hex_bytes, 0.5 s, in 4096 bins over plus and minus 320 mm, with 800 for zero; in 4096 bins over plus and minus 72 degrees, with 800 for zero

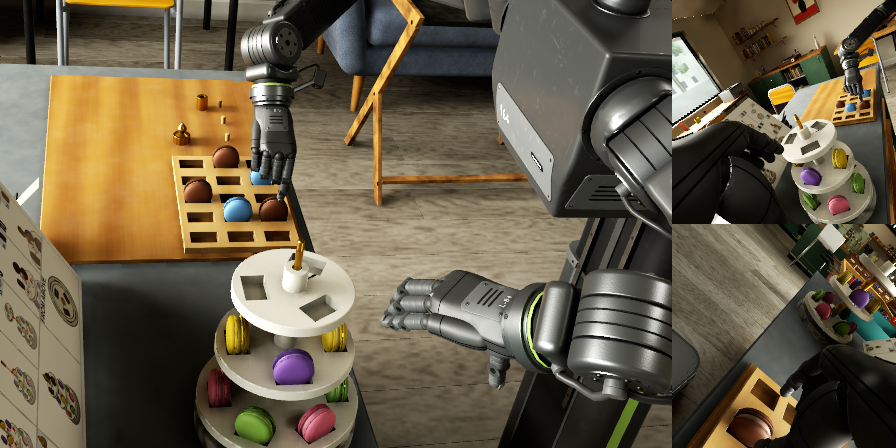R 17 724 1131, 1 100 0, 21 0 -98, 28, tips 13 11 105, 13 67 106, 5 36 63, -8 33 56, -18 33 50. L 174 506 575, -4 93 36, 78 25 -57, 81, tips 13 10 103, 18 -89 104, 3 -90 105, -11 -90 102, -24 -88 86. Base. Camera 804, 8 57 82, 99 -14 0

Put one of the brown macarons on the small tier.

8028088017FC7FC7FBA5E8008008008008008008008008008008008008008008007FE7FF800800800800000800800800800800800800800800800800800800800800800800800
